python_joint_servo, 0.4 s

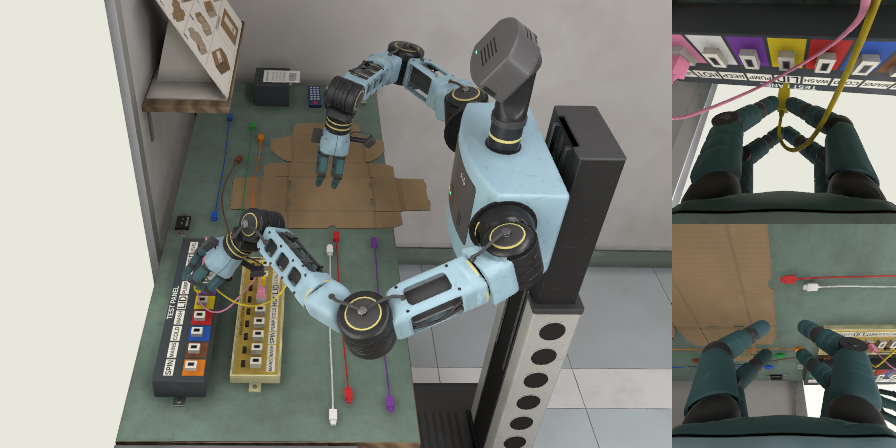R joints 80 71 -70 135 87 -96 -26, 378 -230 183, 15 0 -99, 1 100 0, 28, tips 19 -22 131, 19 22 131, -19 22 131, -19 -22 131. L joints 70 23 -75 84 38 -67 -29, 656 56 125, 66 -11 -74, 6 99 -9, 4, tips 18 8 129, 19 -12 131, -19 -5 128, -19 5 128. Torso joints 687. Base. Camera 427 1132 1173, -4 -77 -64, -100 3 4
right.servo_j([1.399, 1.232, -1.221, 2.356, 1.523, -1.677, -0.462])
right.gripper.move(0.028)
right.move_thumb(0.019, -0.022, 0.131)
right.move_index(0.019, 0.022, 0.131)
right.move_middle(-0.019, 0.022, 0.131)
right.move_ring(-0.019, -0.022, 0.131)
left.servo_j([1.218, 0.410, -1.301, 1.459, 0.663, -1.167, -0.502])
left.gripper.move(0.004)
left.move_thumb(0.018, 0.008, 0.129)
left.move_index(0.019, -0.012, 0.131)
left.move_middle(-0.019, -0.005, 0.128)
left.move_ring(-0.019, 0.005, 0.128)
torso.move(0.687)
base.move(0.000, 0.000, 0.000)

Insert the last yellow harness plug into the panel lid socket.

right.move_thumb(0.018, -0.023, 0.131)
left.servo_j([1.201, 0.392, -1.290, 1.390, 0.682, -1.109, -0.523])
left.gripper.move(0.000)
left.move_thumb(0.018, -0.020, 0.110)
left.move_index(0.019, 0.033, 0.093)
left.move_middle(-0.019, 0.031, 0.096)
left.move_ring(-0.019, -0.032, 0.096)
